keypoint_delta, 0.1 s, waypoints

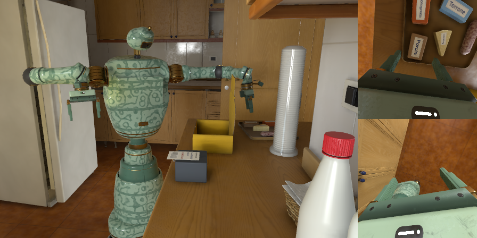R -430 300 1197, 14 94 -30, -91 1 -40, 110. L 416 339 1542, 17 98 -1, -5 0 -100, 82. Base. Camera 451, 0 25 97, 100 0 0

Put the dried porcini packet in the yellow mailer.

R500500500500501499500500500 L505533499500499517499499485 B500500500
